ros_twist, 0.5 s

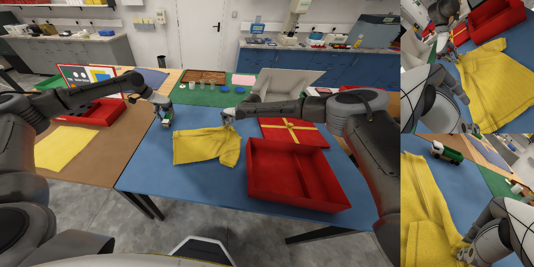R 767 -49 63, 0 0 -100, 61 79 0, 0, tips 16 37 135, 18 56 136, 7 49 68, -11 47 60. L 653 274 173, 0 0 -100, -27 96 0, 21, tips 14 -24 134, 16 -77 135, 7 -47 80, -11 -43 71. Base. Head 9 46. Camera 137 14 629, 69 10 -72, 15 -99 0

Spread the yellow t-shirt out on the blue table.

right_twist: {linear: {x: 0.057, y: -0.007, z: -0.035}, angular: {x: 0.00, y: 0.01, z: 0.14}}
right_gripper: {position: 0.000}
right_thumb: {thumb_x: 0.000, thumb_y: 0.000, thumb_z: 0.000}
right_index: {index_x: 0.000, index_y: 0.000, index_z: 0.000}
right_middle: {middle_x: 0.000, middle_y: 0.000, middle_z: 0.000}
right_ring: {ring_x: 0.000, ring_y: 0.000, ring_z: 0.000}
left_twist: {linear: {x: 0.000, y: 0.000, z: 0.000}, angular: {x: 0.00, y: 0.00, z: 0.00}}
left_gripper: {position: 0.021}
left_thumb: {thumb_x: 0.000, thumb_y: 0.000, thumb_z: 0.000}
left_index: {index_x: 0.000, index_y: 0.000, index_z: 0.000}
left_middle: {middle_x: 0.000, middle_y: 0.000, middle_z: 0.000}
left_ring: {ring_x: 0.000, ring_y: 0.000, ring_z: 0.000}
cmd_vel: {linear: {x: 0.000, y: 0.000}, angular: {z: 0.000}}
head: {pan: 0.00, tilt: 0.00}
